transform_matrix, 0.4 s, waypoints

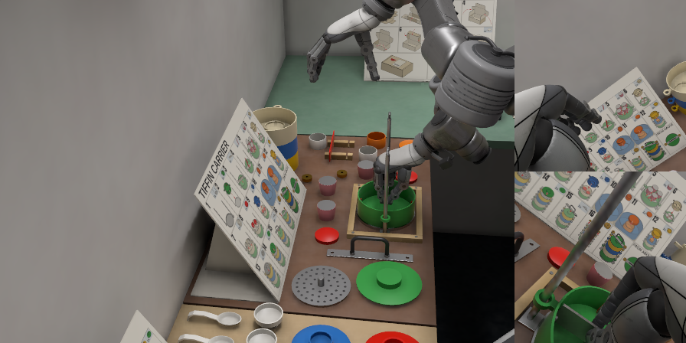R 556 16 55, 13 0 -99, 99 1 13, 0, tips 17 43 134, 18 57 135, 7 48 68, -11 47 60. L 650 63 396, 0 0 -100, -100 0 0, 104, tips 9 10 133, 25 -112 135, 6 -113 135, -11 -113 131. Base. Camera 539 1319 950, 21 -82 -53, -98 -20 -7
right matrix: -0.009 0.992 0.127 0.556 1.000 0.009 -0.003 0.016 -0.004 0.127 -0.992 0.055; gripper: 0.000; thumb: 0.017 0.043 0.134; index: 0.018 0.057 0.135; middle: 0.007 0.048 0.068; ring: -0.011 0.047 0.060
left matrix: 0.001 -1.000 -0.002 0.650 -1.000 -0.001 0.000 0.063 0.000 0.002 -1.000 0.396; gripper: 0.104; thumb: 0.009 0.010 0.133; index: 0.025 -0.112 0.135; middle: 0.006 -0.113 0.135; ring: -0.011 -0.113 0.131
base: 0.000 0.000 0.000

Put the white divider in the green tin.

right matrix: -0.009 0.992 0.126 0.556 1.000 0.009 -0.001 0.017 -0.002 0.126 -0.992 0.044; thumb: 0.017 0.054 0.130; index: 0.020 0.045 0.131; ring: -0.011 0.046 0.060
left matrix: 0.001 -1.000 -0.002 0.650 -1.000 -0.001 0.001 0.063 -0.001 0.002 -1.000 0.396
